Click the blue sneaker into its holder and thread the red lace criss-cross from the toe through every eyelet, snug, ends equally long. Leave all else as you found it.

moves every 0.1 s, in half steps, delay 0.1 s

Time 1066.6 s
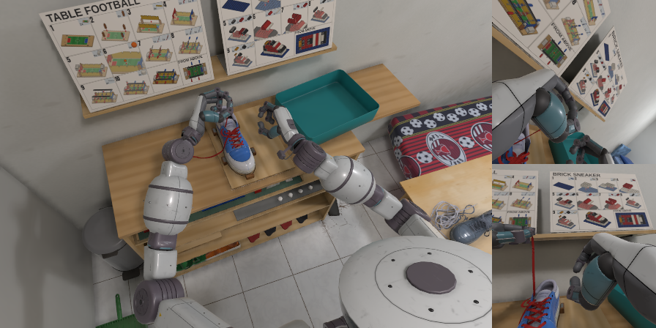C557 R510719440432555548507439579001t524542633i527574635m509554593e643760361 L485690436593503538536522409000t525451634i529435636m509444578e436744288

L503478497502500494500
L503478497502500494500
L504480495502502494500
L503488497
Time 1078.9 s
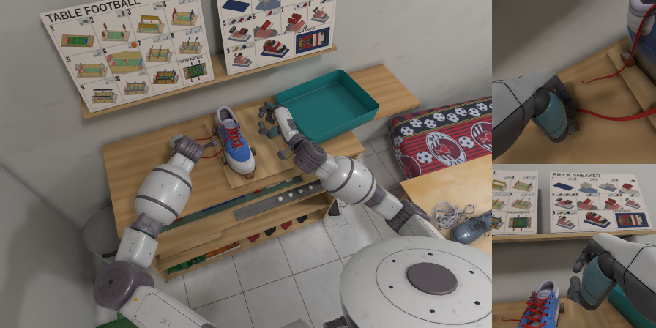C557 R510719440431555548507439579001t524542633i527574635m509554593e643760361 L436763426497600505558506419000t524450634i528434636m509445593e421714291

Lt501495497i501505498m500501496
hold
Lm500500496
Lm500500496
hold
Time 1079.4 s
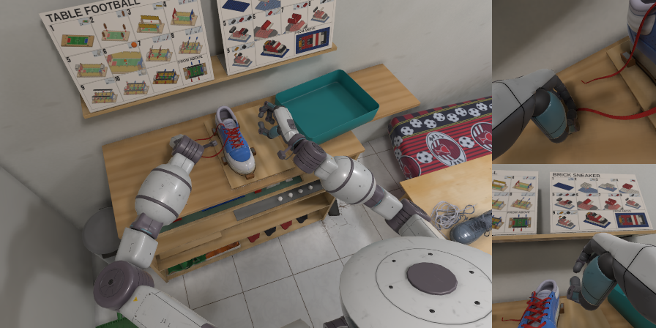C557 R510719440431555548507439579001t524542633i527574635m509554593e643760361 L436763426497600505558506419000t524450633i528435635m509446589e421714290

Lm500500496
L500510500t501493497i501507497m500500496
L500502500t501491496i501509496m500500496
L500494500t502490495m500500496
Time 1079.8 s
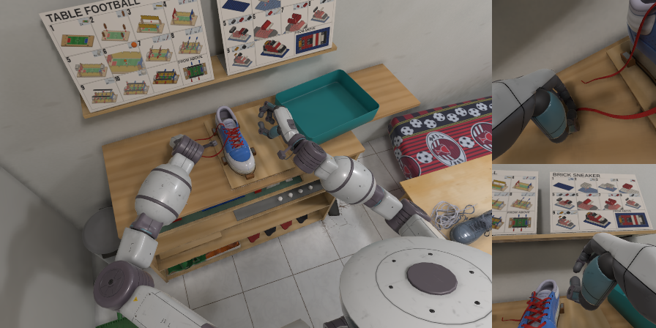C557 R510719440431555548507439579001t524542633i527574635m509554593e643760361 L436763426497600505558506419000t524450633i528435635m509446584e421714291

L502484501m500499497
L502474501
L500470500i502509495m500499499
L500478500m500499499
